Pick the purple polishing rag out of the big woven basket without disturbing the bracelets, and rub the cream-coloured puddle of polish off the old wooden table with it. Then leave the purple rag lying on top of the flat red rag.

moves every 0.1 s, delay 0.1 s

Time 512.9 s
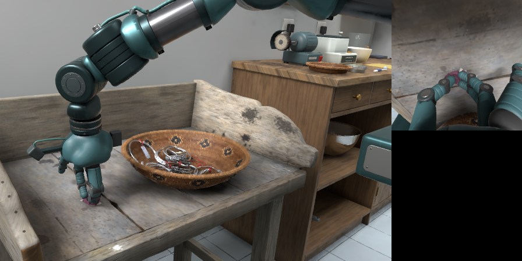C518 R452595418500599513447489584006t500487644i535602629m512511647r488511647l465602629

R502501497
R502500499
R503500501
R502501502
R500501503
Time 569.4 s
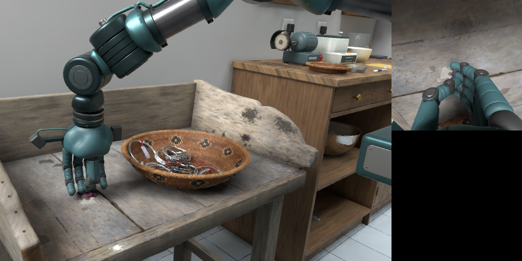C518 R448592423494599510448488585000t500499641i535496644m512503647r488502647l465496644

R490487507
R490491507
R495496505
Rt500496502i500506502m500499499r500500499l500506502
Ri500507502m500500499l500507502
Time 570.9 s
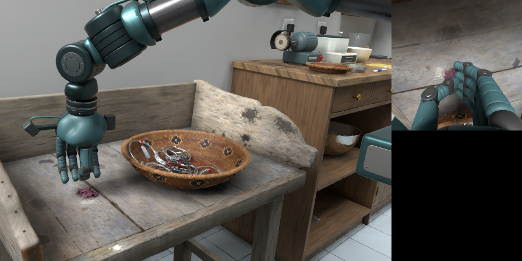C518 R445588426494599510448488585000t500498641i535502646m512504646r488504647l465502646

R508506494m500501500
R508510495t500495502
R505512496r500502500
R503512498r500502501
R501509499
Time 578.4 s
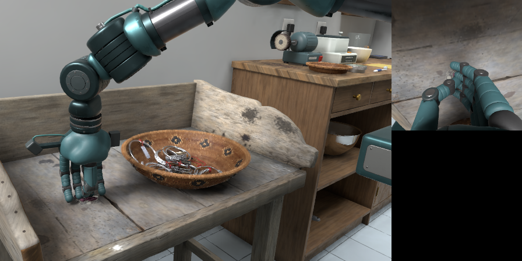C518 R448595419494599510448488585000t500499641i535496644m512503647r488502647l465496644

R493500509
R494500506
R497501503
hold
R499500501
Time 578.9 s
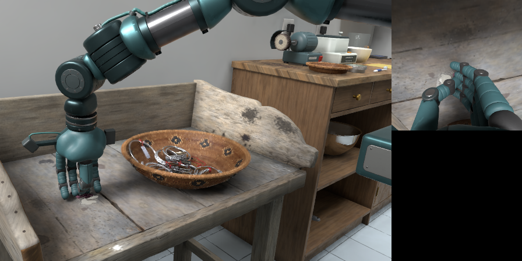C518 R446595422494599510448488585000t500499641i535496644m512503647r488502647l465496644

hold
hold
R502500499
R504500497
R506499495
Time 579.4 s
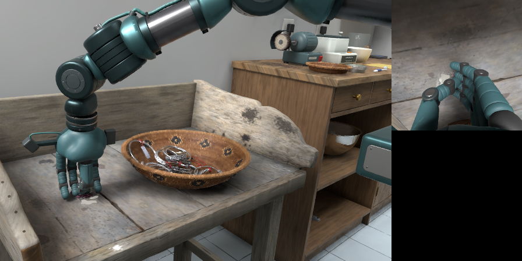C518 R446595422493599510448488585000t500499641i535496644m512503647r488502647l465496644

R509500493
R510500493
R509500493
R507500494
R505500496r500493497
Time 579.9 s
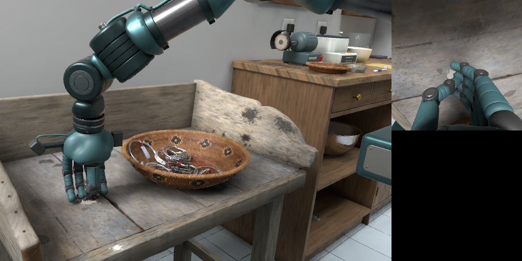C518 R451595419493599510448488585000t500499641i535496644m512503647r488502647l465496644

Rt500498499i500507501m500500498r500501498l500507501
Rt500483503i500521503m500515501r500510500l500521503
R500500500t500478503i500525502m500521501r500522500l500525502
Rt500474504i500518501m500516500r500519500l500518501
Rt500480502i500515500m500513499r500514499l500515500
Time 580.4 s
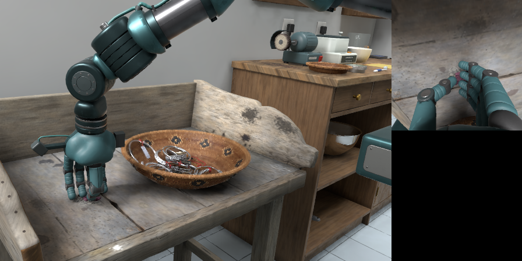C518 R451595418494599510448488585012t500487643i535515646m512517648r488515647l465515646

Rr500508499
Rr500505500
Ri500503500l500503500
Rt500497500
Rt500497500
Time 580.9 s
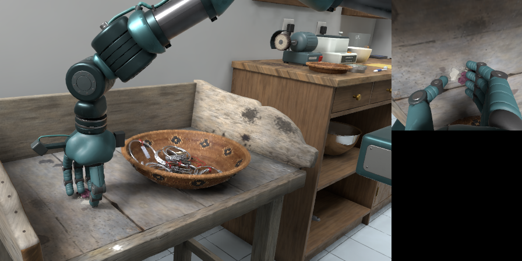C518 R451595418494599510448488585037t500472644i535527646m512527647r488526646l465527646

R500500500t500497501
hold
R500499500
R499499501
R499498501t500499500
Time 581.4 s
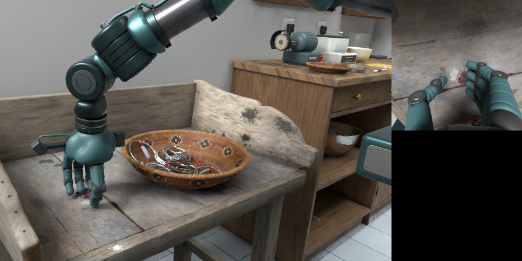C518 R451594418494599510448488585039t500469645i535527646m512527647r488526646l465527646

R500497500t500501500
R500495500
R500494501
R499494501
R499494501
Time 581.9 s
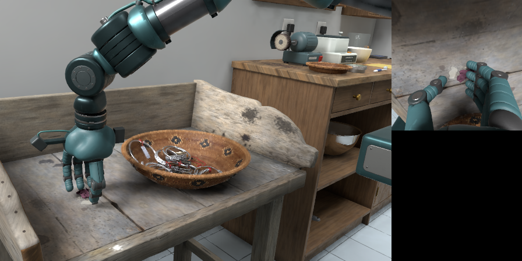C518 R451592419494599510448488585039t500470645i535527646m512527647r488526646l465527646

R500495500
R500496500
hold
hold
hold
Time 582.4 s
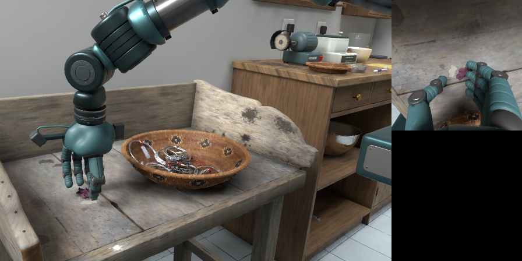C518 R451590419494599510448488585039t500470645i535527646m512527647r488526646l465527646

R500501501497500498500
R500502501494500496500
R500504502492500495500
R500506501492500496500
R501508502494500497500
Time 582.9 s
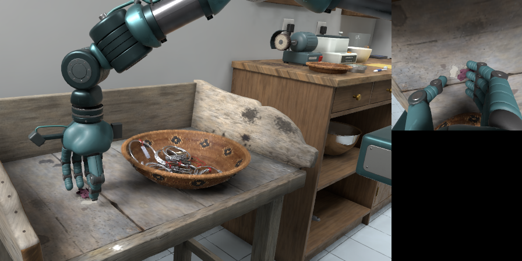C518 R451592419499600502448498585039t500470645i535527646m512527647r488526646l465527646

R500509501496500498500
R500508500
R500505500
R501503496
R503502494
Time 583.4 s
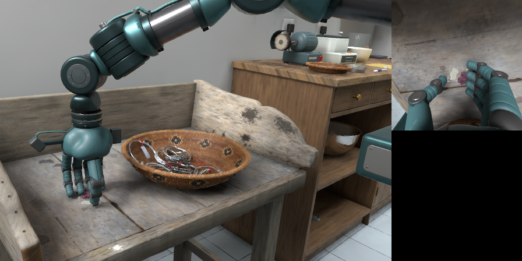C518 R451595419502600497448503585039t500470645i535527646m512527647r488526646l465527646

R504501492
R504500491
R503501491
R503501492
R503500492
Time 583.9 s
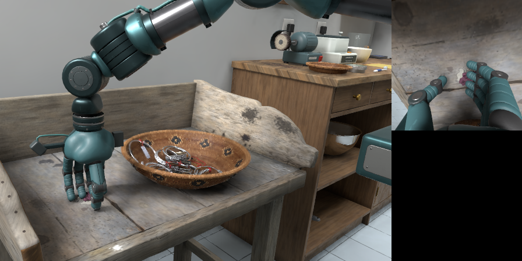C518 R453595415502600497448503585040t500470645i535527646m512528647r488526646l465527646

R503500492
R502500494m500498500
hold
R502500499
R503500500
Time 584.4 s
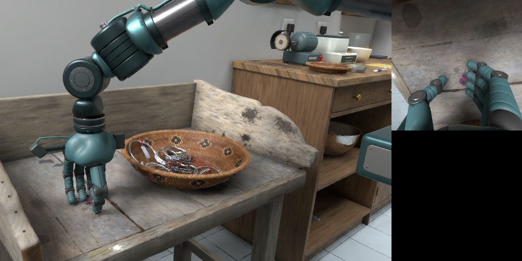C518 R454595412502600497448503585039t500470645i535527646m512526647r488527646l465527646

R502500502
hold
R499500503
R499500503m500501500
R498500503
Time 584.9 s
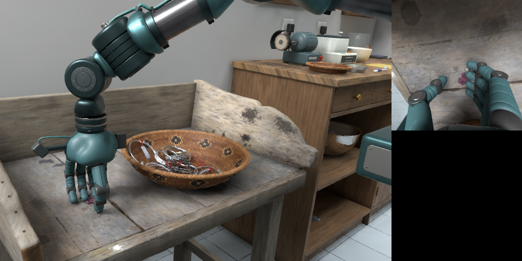C518 R455595413502600497448503585038t500470645i535527646m512526647r488526646l465527646

R497500501
R497501500
R497501499
R498500498
R498500497
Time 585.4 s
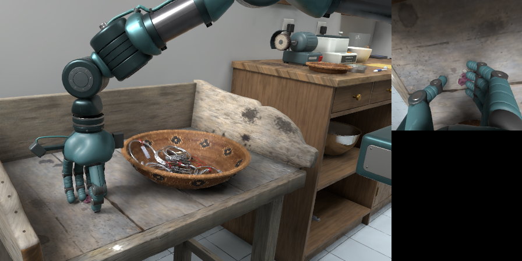C518 R453595413502600497448503585039t500470645i535527646m512526647r488526646l465527646

R499500497
R500500497
R501499498
R501500498
R502500498
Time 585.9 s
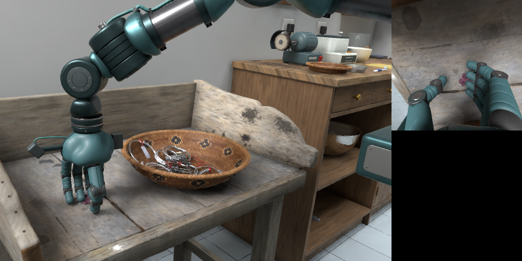C518 R453595412502600497448503585039t500470645i535527646m512527647r488527646l465527646

R503500499
R503500500
R502500501
R502500501
R501500502
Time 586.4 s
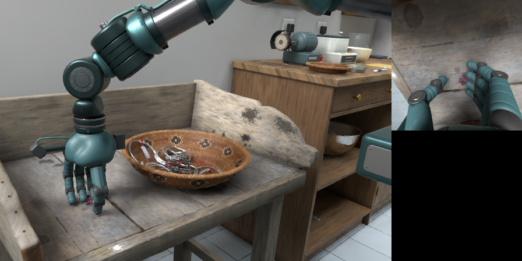C518 R455595412502600497448503585039t500470645i535527646m512527647r488527646l465527646

R500500502
R499500502
R498500501
hold
R499498500
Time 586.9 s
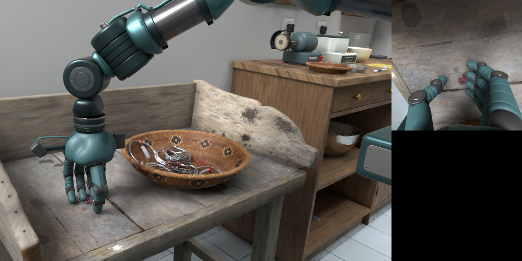C518 R454595413502600497448503585039t500470645i535527646m512527647r488527646l465527646

R500495500
R500492500501500501500
R499491501502500501500
R498490503503500502500
R497491505505500503500
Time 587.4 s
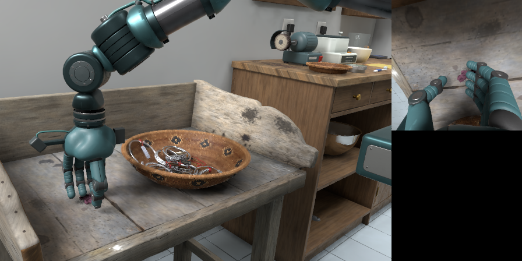C518 R454592413501600499448501585039t500470645i535527646m512527647r488527646l465527646

R496494507506500503500
R495498509507500503500
R496500508506500503500
R497500505505500503500
R499500503
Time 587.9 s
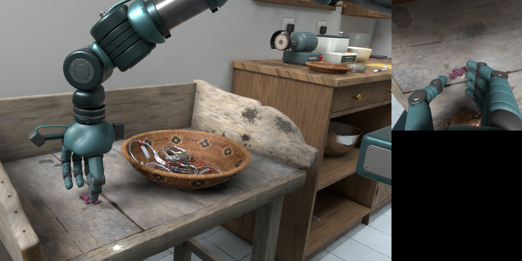C518 R451590417495599509448490585039t500470645i535527646m512527647r488527646l465527646

hold
hold
hold
hold
hold
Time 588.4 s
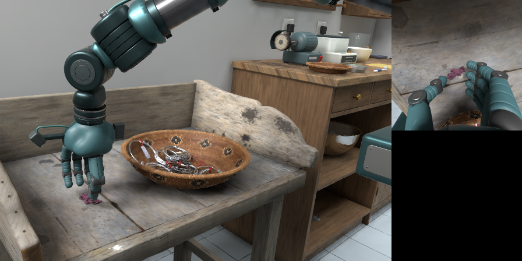C518 R451590417494599510448488585039t500470645i535527646m512527647r488527646l465527646

hold
hold
hold
hold
hold
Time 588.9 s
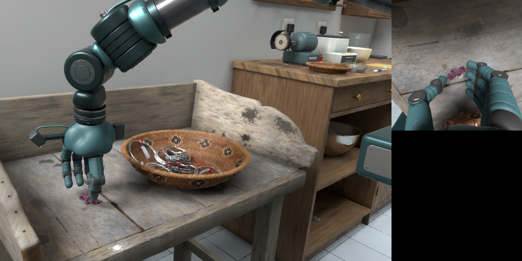C518 R451590417494599510448488585039t500470645i535527646m512527647r488527646l465527646

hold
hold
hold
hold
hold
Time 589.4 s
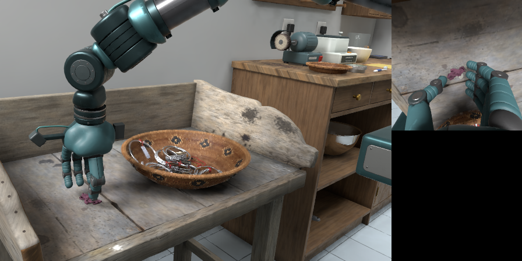C518 R451590417494599510448488585039t500470645i535527646m512527647r488527646l465527646

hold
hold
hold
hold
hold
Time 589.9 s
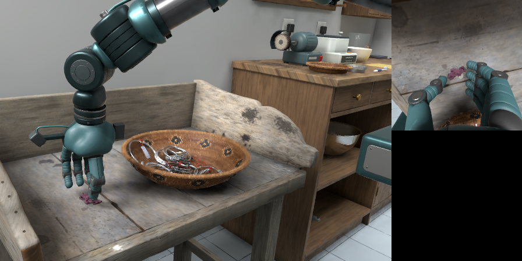C518 R451590417494599510448488585039t500470645i535527646m512527647r488527646l465527646

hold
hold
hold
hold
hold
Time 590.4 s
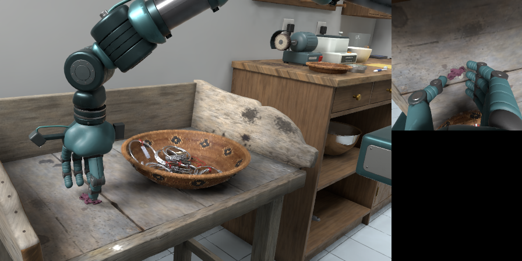C518 R451590417494599510448488585039t500470645i535527646m512527647r488527646l465527646

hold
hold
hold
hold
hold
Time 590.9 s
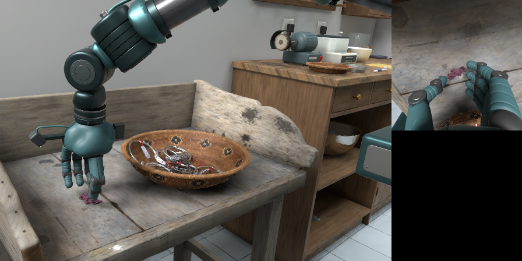C518 R451590417494599510448488585039t500470645i535527646m512527647r488527646l465527646

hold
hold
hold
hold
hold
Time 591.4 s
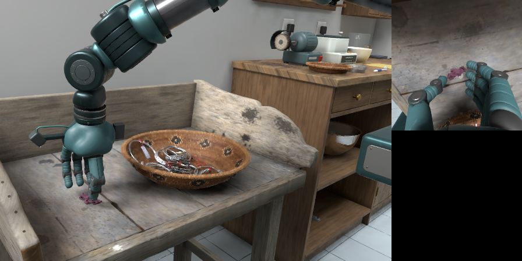C518 R451590417494599510448488585039t500470645i535527646m512527647r488527646l465527646

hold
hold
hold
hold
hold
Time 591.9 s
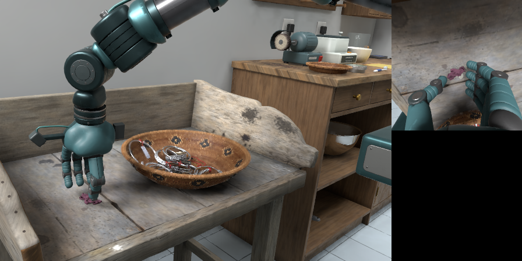C518 R451590417494599510448488585039t500470645i535527646m512527647r488527646l465527646

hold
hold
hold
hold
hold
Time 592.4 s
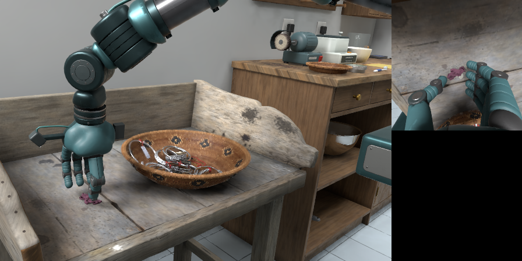C518 R451590417494599510448488585039t500470645i535527646m512527647r488527646l465527646

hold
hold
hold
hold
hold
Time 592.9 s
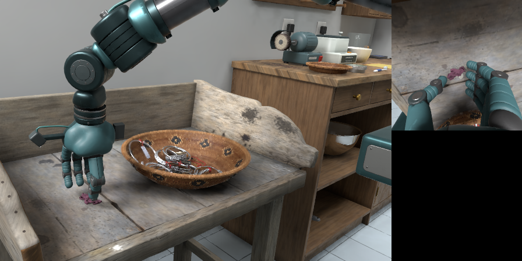C518 R451590417494599510448488585039t500470645i535527646m512527647r488527646l465527646

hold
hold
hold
R501500497498500499500
R503500495495500497500
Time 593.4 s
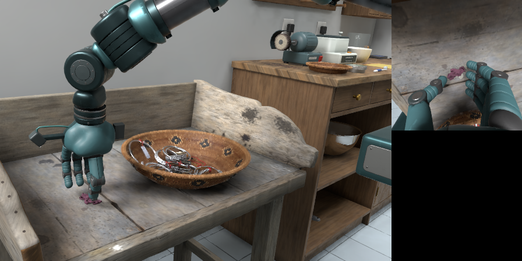C518 R451590417494599509448489585039t500470645i535527646m512527647r488527646l465527646

R504502493493500496500
R505503491492500496500
R504505492493500496500
R503507495495500497500
R502510498497500498500
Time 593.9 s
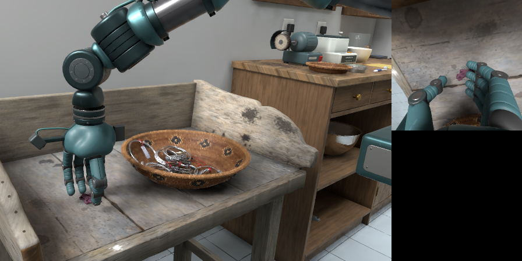C518 R454592413501600499448501585039t500470645i535527646m512527647r488527646l465527646

R501509499
R500507500
R500504501
R500503503
R501501505
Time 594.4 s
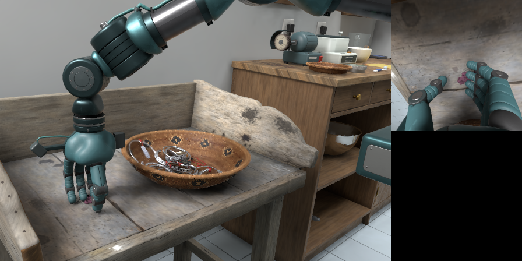C518 R454595413502600497448504585039t500470645i535527646m512527646r488527646l465527646

R501500506
R502500507
R501500506
R501500504
hold
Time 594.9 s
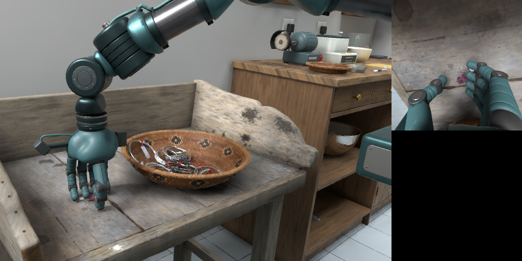C518 R455595416502600497448504585039t500470645i535527646m512526646r488527646l465527646

R502500500
R502500500
R503500500m500501500
R502500501
R501500502
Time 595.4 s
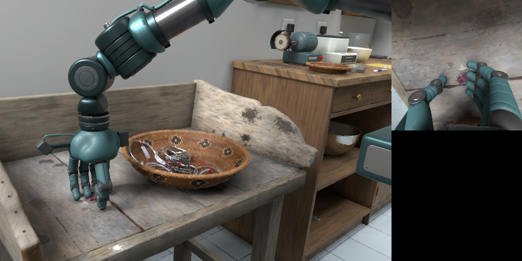C518 R456595417502600497448503585039t500470645i535527646m512527646r488527646l465527646

R500500503
R499500503
R498500503
R497500502
R497500501
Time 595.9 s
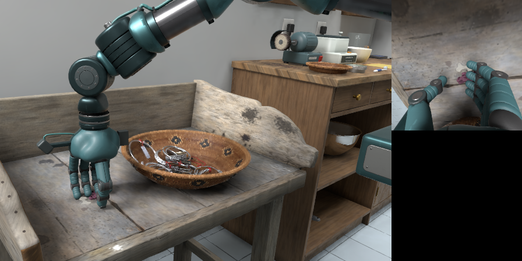C518 R455595418502600497448504585039t500470645i535527646m512527646r488527646l465527646

R497501499
R497501498
R498500497
R499500497
R500500497
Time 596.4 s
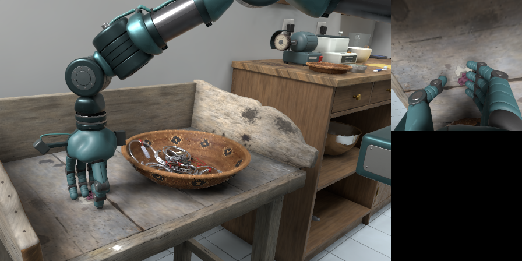C518 R454595417502600497448504585039t500470645i535527646m512527646r488527646l465527646

R502500497
hold
R503500498
R503500499
R503500500
